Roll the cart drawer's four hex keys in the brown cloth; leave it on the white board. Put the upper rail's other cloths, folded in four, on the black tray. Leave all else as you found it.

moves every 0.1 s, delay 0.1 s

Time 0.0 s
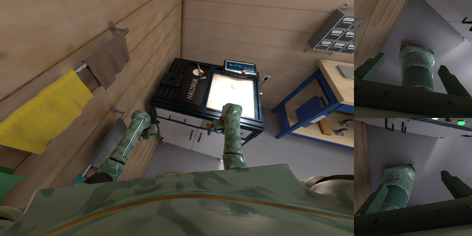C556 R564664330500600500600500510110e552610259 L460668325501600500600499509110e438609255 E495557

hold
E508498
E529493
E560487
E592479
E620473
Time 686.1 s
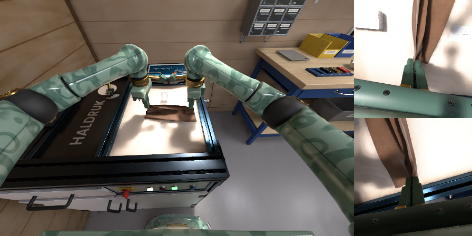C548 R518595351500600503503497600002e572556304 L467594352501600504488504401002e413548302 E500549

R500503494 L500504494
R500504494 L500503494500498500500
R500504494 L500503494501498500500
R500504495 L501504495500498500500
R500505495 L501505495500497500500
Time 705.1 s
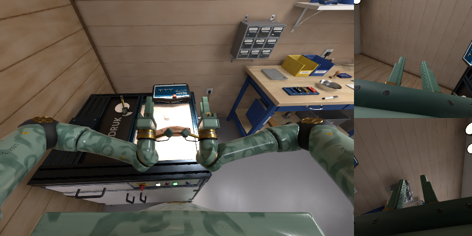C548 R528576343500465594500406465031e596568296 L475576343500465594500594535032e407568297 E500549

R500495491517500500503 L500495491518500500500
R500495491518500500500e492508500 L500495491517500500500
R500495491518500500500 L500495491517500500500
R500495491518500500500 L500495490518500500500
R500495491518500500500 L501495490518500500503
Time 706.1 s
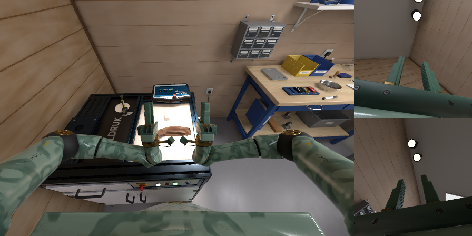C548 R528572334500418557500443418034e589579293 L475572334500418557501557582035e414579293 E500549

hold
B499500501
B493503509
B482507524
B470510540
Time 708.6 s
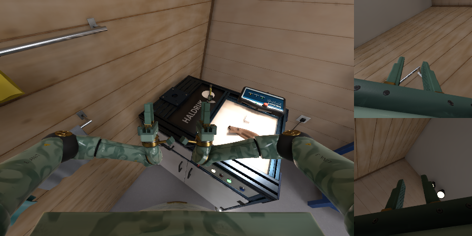C548 R528572334500418558499442418034e592579290 L475572334500418558501558582035e416579295 E500549

B509515578
B509515580
B510516582
B510517582
B510516581
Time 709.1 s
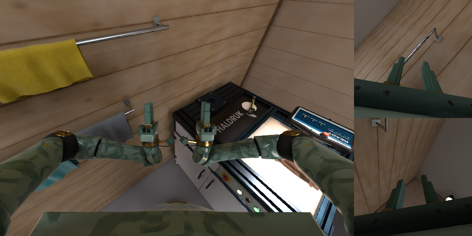C548 R528572334500418558499442418034e592579289 L475572334500418558501558582035e416579295 E500549

B509516580
B509515578
B509515575
B509514572
B508513568
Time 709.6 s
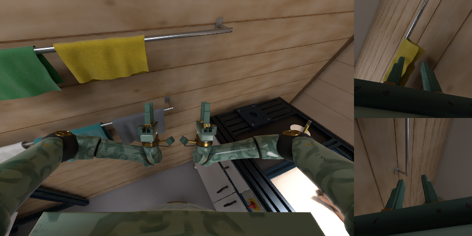C548 R528572334500418558499442418034e592579290 L475572334500418558501558582035e416579295 E500549

B507513563
B507512558
B507510552
B506508545
B505507539
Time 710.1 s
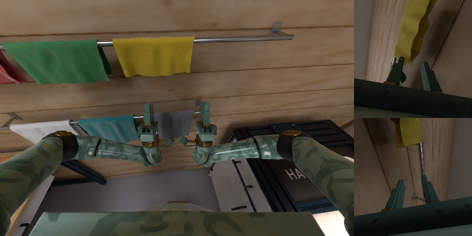C548 R528572334500418558499442418034e591579291 L475572334500418558501558582035e415579294 E500549

B504506532
B503505524
B502504516
B501502509
hold
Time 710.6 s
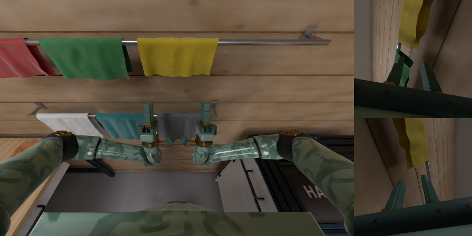C548 R528572334500418558499442418034e590579292 L475572334500418558501558582035e414579293 E500549

hold
hold
hold
R499487506502500500500 L500487506502500500500
R499474512505500500500 L502475512505500500500
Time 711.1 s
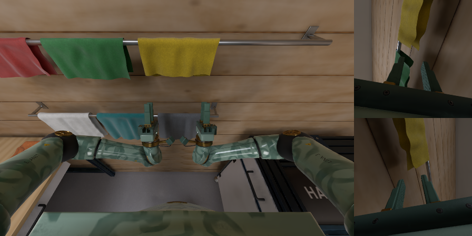C548 R528571334500418557499443418034e589579293 L475572335500418557501557582035e414579293 E500549

R499470515506500500500 L502471515506500500500
R498471515505500500500 L502472515505500500500
R498470514505500500500 L501471514505500500500
R498472513505500500500e497481511 L501473513505500501500e503480511
R499483508e497487507 L501483508503500501500
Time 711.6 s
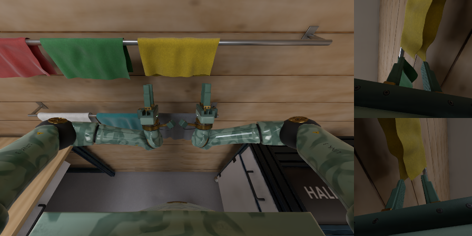C548 R527555343500412548499452412034e589570298 L476556343500413548501548587035e414571299 E500549

L500495503501500500500
L500499499
hold
hold
hold
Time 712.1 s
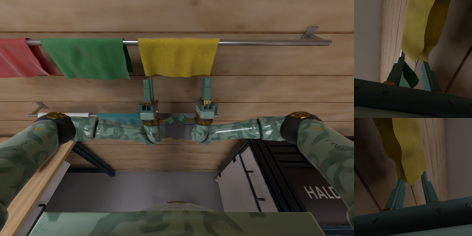C548 R527553344500412547499453412034e588566300 L476553344500412547501547588035e415567300 E500549

L499500500
R500500500 L499500500
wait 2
R500495502 L501495501
R499490504 L501490502
R500488504 L500487503
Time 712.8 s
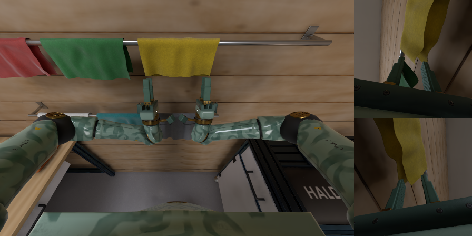C548 R527552345500412547499453412034e588566300 L476553344500412547500547588035e415567301 E500549

R500487503 L499487503
R500487502 L500487503
R500488502500500500492 L500489502500500500490
R500493502 L500494502
R500499502500500500489 L500498503500500500484
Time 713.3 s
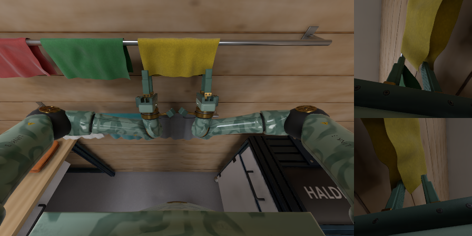C548 R527545347500412547499453412029e589562301 L476546346500412547500547588033e413562302 E500549

R500502502 L500501503
R500502502500500500492 L500501502500500500492
R500501502 L501501502
R500501502500500500495 L501501502500500500495
R500501502500500500495 L500502502
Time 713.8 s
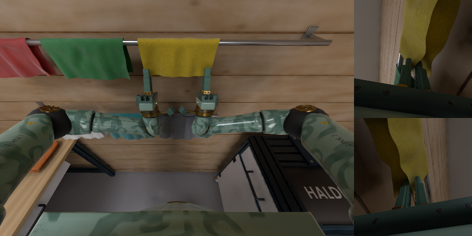C548 R527546348500412547499453412009e589562302 L476546348500412547500547588008e414562302 E500549

R500501501 L499502502
hold
R500500500
hold
hold
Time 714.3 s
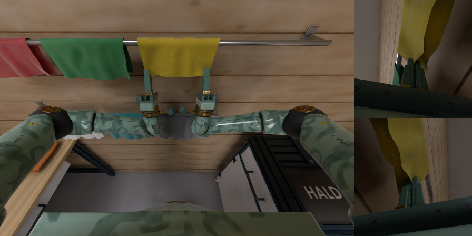C548 R527546349500412547499453412002e588562302 L476547349500412547500547588002e414563302 E500549

L500499500
hold
hold
hold
R500497492495500500500 L500497492495500500500
R499494484490500500500e511488500 L500493485490500500500
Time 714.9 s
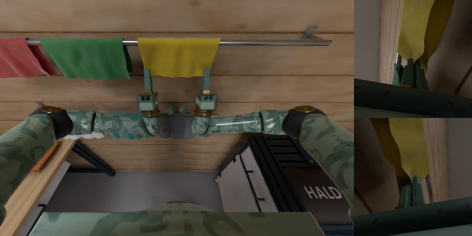C548 R527546349500412548499452412002e588562301 L476547349500412548500548588002e414563302 E500549

R499492480489500500500e511489499 L501491481488500500500e488489499
R500492481489500500500 L500492481488500500500e490490499
R500493482488500500500 L500492483489500500500
R499492484488500500500 L500492485489500500500
R499486487490500500500 L500486487490500500500
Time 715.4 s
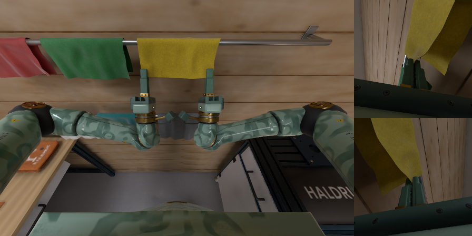C548 R526542339500426567499433426002e594558300 L476542339501426567500567574002e408558301 E500549

R500480490492500500500 L500480491492500500500
R500478493493500500500 L501478493493500500500
R500477494493500500500e503487502 L500477494493500499500
R500478493493500501500e502486503 L500477494492500499500
R500478493493500501500e501489502 L500478493492500500500
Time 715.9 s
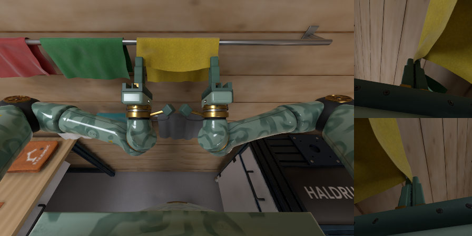C548 R526531335500438578499422438002e597552300 L476531335500438578500578562002e405553301 E500549

R500478492493500500500e501493501 L500478492493500500500
R500477493493500500500 L500477493493500500500e502491502
R500475496493500500500 L500475496493500500500e502488503
R499473499493500500500 L500473499493500500500e503487503
R499472500494500500500 L500472501493500500500e504488503
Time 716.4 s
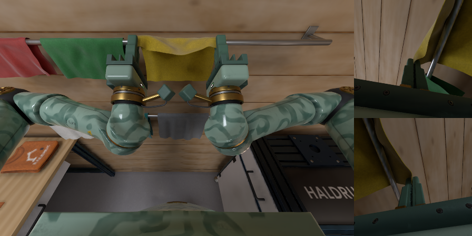C548 R526519332500450586500414450002e597547301 L476519332501450586500586550002e405547302 E500549

R500471501494500500500 L500471501494500500500e506488503
R500472501493500500500 L500471500494500500500e506488504
R500472500494500500500 L500471500494500500500e507487504
R500472500494500500500 L500472501493500500500e509488505
R500471500493500500500 L499472501493500500500e510486504
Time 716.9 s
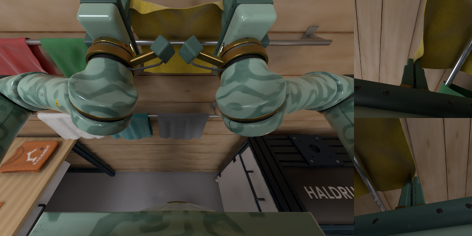C548 R526503333501461592500408461002e594541304 L476503333501461592500592539002e408541304 E500549

R500473500493499500500 L500473500494500500500
R500474499494500500500 L500474499494500499500
R500475498494500500500 L500474498493500499500
R500474499494500500500 L499474499493500500500e516485504
R500474499494500500500 L500475499494500500500
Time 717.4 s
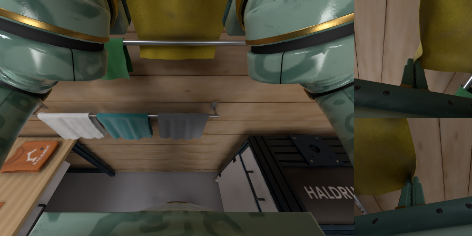C548 R526490333500473596500404473002e587534306 L476490333500473596500596527002e416535307 E500549

R500474498493500500500 L500474498494500500500
R500475498493500500500 L500474498494500500500
R500476499494500500500 L500476499494500500500
R500485499 L500486499
L500495499499500500500
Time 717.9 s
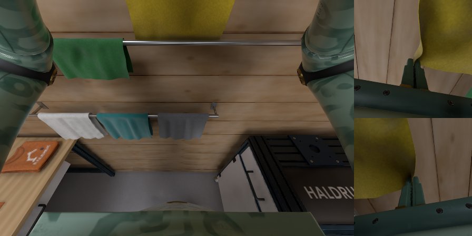C548 R526475333500486599500401486002e578526308 L476475333501486599500599514002e424526309 E500549

R500499499 L500499499
hold
hold
R500500499
hold
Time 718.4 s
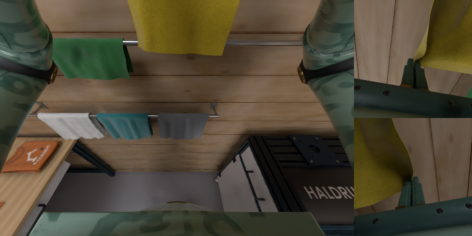C548 R526475333500486599500401486002e577525308 L476475333501486599500599514002e425525309 E500549

hold
hold
hold
hold
hold
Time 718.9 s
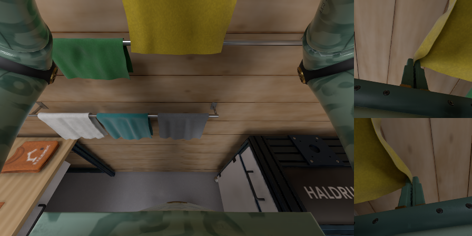C548 R526475333500486599500401486002e577525308 L476475333501486599500599514002e425525309 E500549

hold
hold
hold
hold
hold
